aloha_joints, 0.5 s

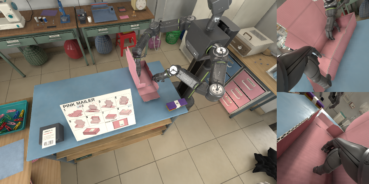R joints 73 27 -92 69 107 -48 -52, 572 -48 835, 3 1 -100, 15 99 1, 57, tips 13 4 104, 18 73 106, 3 74 105, -11 72 102, -23 74 92. L joints 73 58 -85 126 49 -60 49, 468 143 917, 1 0 -100, -90 44 -1, 39, tips 13 -4 96, 13 -75 97, 5 -37 62, -8 -34 56, -18 -32 50. Torso joints 706. Base. Camera 870 713 1777, -21 -50 -84, -95 30 6
[1.268, 1.014, -1.490, 2.190, 0.854, -1.050, 0.864, 0.48, 0.013, -0.004, 0.096, 0.013, -0.075, 0.097, 0.005, -0.037, 0.062, -0.008, -0.034, 0.056, -0.018, -0.032, 0.050, 1.280, 0.465, -1.598, 1.212, 1.873, -0.834, -0.903, 0.71, 0.013, 0.004, 0.104, 0.018, 0.073, 0.106, 0.003, 0.074, 0.105, -0.011, 0.072, 0.102, -0.023, 0.074, 0.092, 0.706, 0.000, 0.000, 0.000]

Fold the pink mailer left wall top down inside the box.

[1.222, 0.999, -1.512, 2.127, 0.836, -0.996, 0.829, 0.38, 0.013, -0.009, 0.091, 0.013, -0.069, 0.092, 0.005, -0.037, 0.063, -0.008, -0.034, 0.056, -0.018, -0.032, 0.051, 1.265, 0.437, -1.617, 1.172, 1.859, -0.835, -0.911, 0.51, 0.010, 0.015, 0.104, 0.019, 0.083, 0.105, 0.003, 0.069, 0.105, -0.010, 0.073, 0.102, -0.023, 0.075, 0.092, 0.705, 0.000, 0.000, 0.000]
